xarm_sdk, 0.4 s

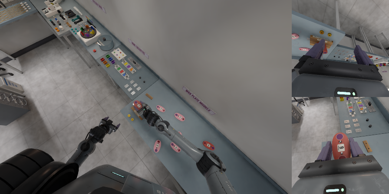R 420 150 190, 45 70 -55, 86 -50 7, 55. L 231 292 184, 44 5 -90, 19 97 15, 94. Base. Camera 213 18 984, 34 12 -93, 32 -95 0
right.set_servo_cartesian([419.5, 150.4, 190.3, 173.1, -56.1, 65.8])
right.set_gripper_position(501)
left.set_servo_cartesian([230.6, 291.8, 183.5, 170.8, 24.7, 165.3])
left.set_gripper_position(850)
base.move(0.0, 0.0, 0.0)

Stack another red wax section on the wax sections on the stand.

right.set_servo_cartesian([418.4, 149.3, 180.2, 172.5, -56.2, 66.4])
right.set_gripper_position(412)
left.set_servo_cartesian([230.3, 291.2, 183.4, 170.8, 24.7, 165.3])
base.move(0.0, -0.1, 0.0)
